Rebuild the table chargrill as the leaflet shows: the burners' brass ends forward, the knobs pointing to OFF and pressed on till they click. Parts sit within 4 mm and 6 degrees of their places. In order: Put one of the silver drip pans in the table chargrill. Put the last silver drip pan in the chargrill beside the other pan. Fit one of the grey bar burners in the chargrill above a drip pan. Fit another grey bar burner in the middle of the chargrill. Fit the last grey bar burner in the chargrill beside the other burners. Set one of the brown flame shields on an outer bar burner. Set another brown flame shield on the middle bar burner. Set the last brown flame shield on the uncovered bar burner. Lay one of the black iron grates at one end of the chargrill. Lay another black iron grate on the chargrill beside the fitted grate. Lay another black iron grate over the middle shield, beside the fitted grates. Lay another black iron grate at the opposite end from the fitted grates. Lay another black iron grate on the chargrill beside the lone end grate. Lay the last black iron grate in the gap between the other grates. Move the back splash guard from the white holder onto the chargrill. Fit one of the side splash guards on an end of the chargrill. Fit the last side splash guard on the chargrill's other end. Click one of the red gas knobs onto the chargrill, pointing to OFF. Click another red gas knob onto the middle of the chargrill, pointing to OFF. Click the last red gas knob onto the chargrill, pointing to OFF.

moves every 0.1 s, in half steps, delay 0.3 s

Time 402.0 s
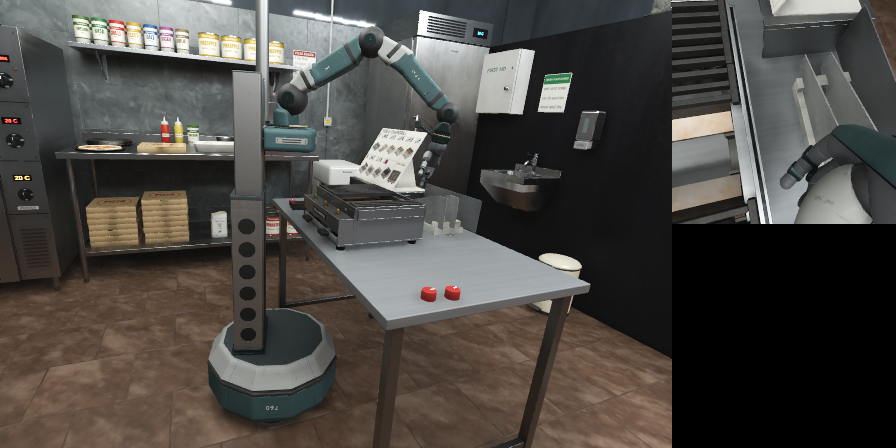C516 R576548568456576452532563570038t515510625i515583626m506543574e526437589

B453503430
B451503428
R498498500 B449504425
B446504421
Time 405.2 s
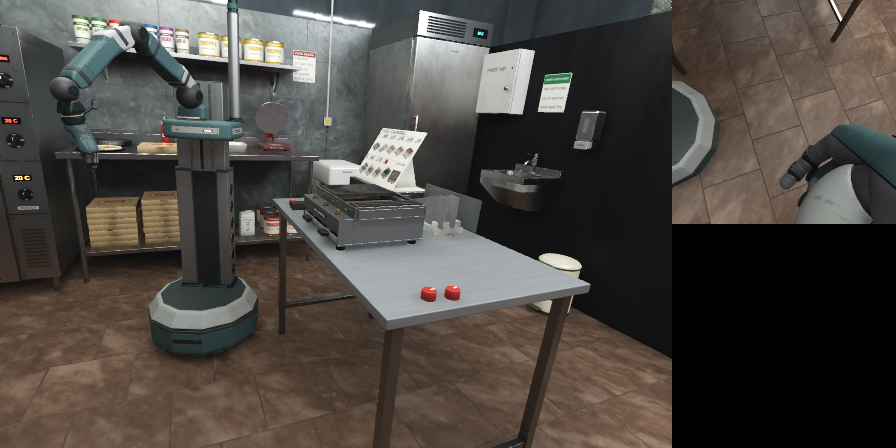C516 R285548567457576549566564460038t515510625i515583626m506543574e310437615

hold
hold
hold
R500500502
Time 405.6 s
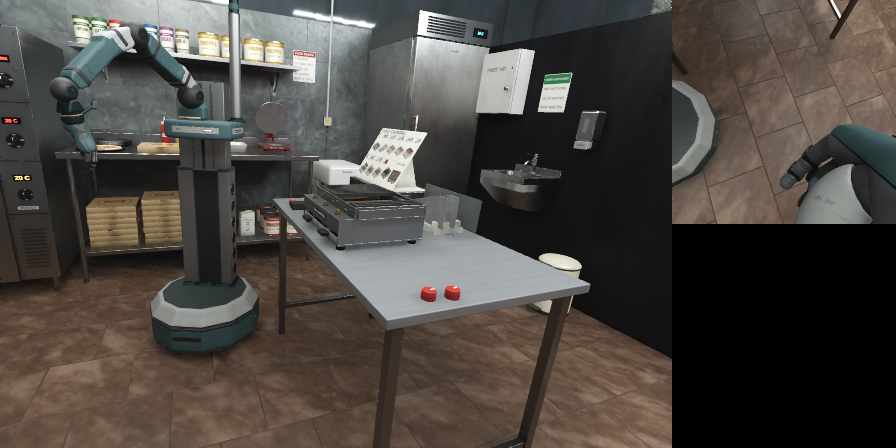C516 R282548571458576550565563459038t515510625i515583626m506543574e308437620

hold
hold
hold
hold
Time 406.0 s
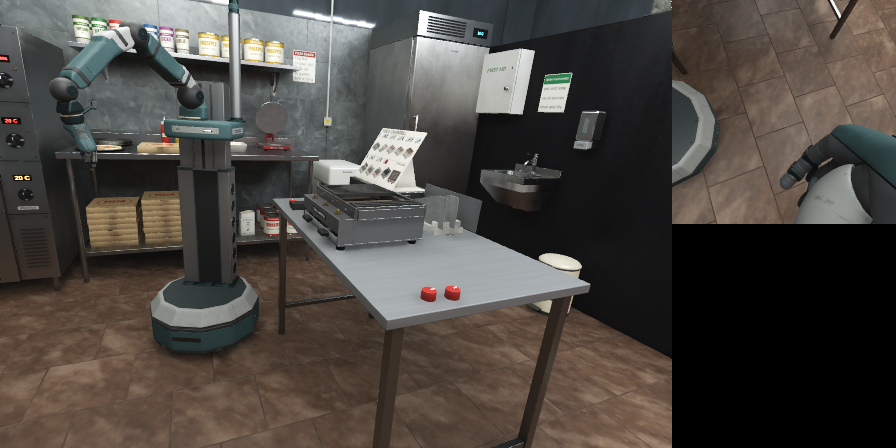C516 R282548571458576550565563459038t515510625i515583626m506543574e308437620

hold
B498500500
B490500500
B478500500
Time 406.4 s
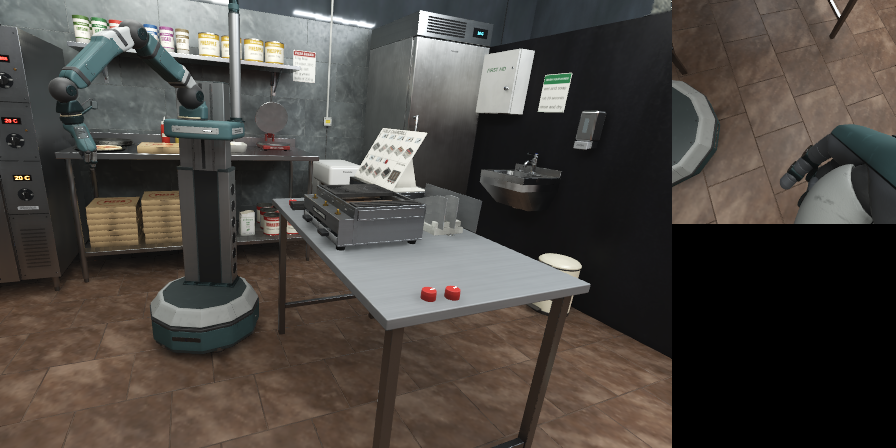C516 R281548571458576550565563458038t515510625i515583626m506543574e307437620

B466500504
B455499508
B446499507
B440499504
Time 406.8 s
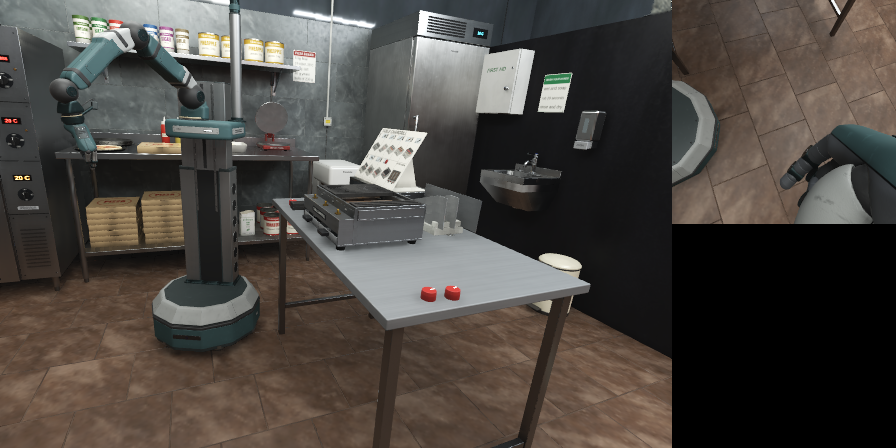C516 R279548578459576551564564457038t515510625i515583626m506543574e306437625

B437498503
B436498502
B438498500
B444498498
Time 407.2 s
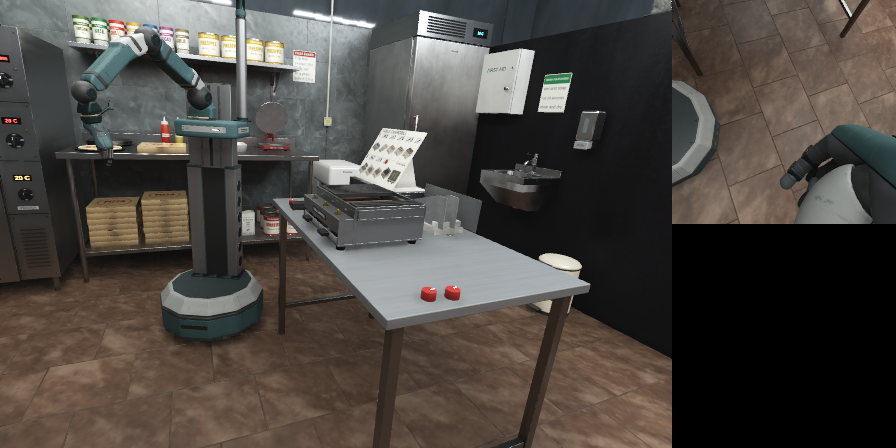C516 R280548602459576551564563457038t515510625i515583626m506543574e307437647

B451498497
B460498496
B472498496
B486498496
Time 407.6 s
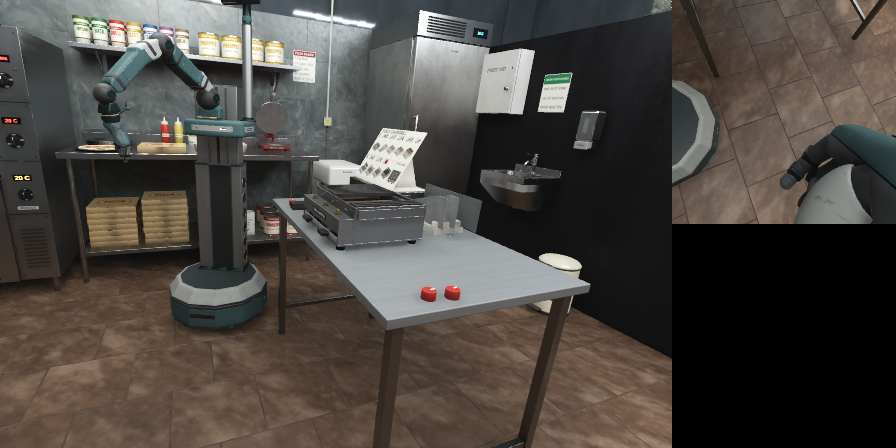C516 R281548628459576551564563457038t515510625i515583626m506543574e308437674

hold
hold
hold
hold
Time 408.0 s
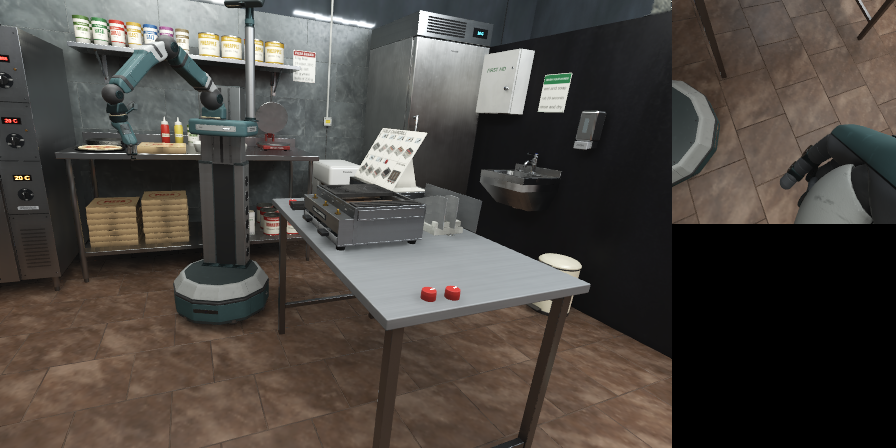C516 R281548639459576551564563457038t515510625i515583626m506543574e308437687

R519506490498502502500 B500500500
R543516475493504505500
R564522463491508507500
R577526456487510507500
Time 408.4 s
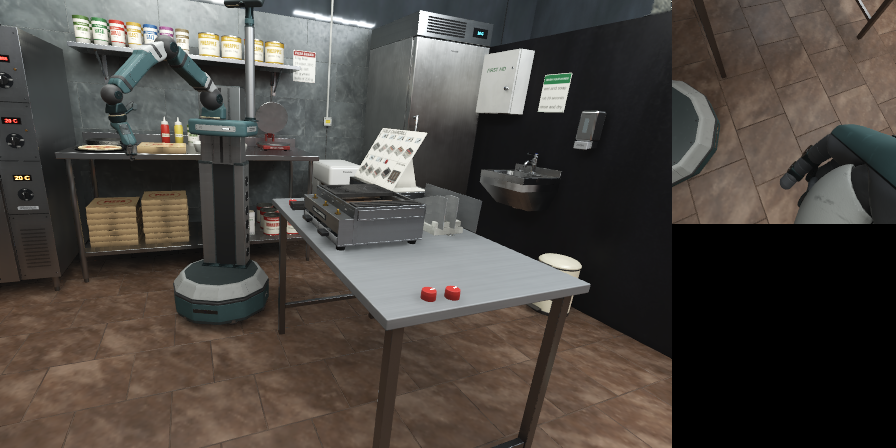C516 R281548638459576551564563456038t515510625i515583626m506543574e308437687

R584530451485510506500
R588532449485510506500
R594530454483512504500
R595528458484512502500
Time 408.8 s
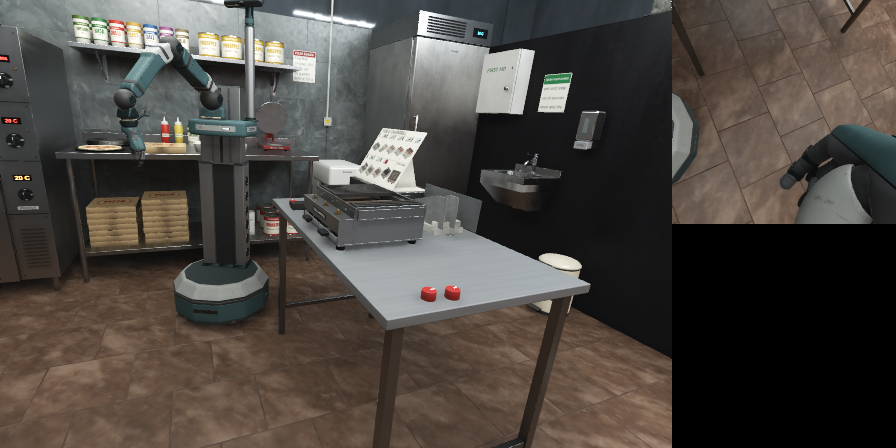C516 R295553630459578548558563448038t515510625i515583626m506543574e314438683

R598528464484512500500
R602528467484510500500
R604526471484510498500
R604524473484512496500
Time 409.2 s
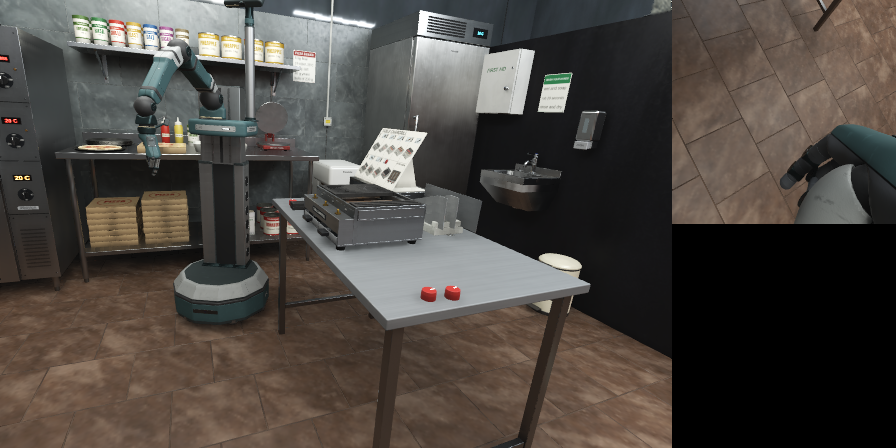C516 R315560620461581543551558437038t515510625i515583626m506543574e325441679

R605524477483512494500
R607522481483510494500
R606520489485510492500
R609520496487510491500
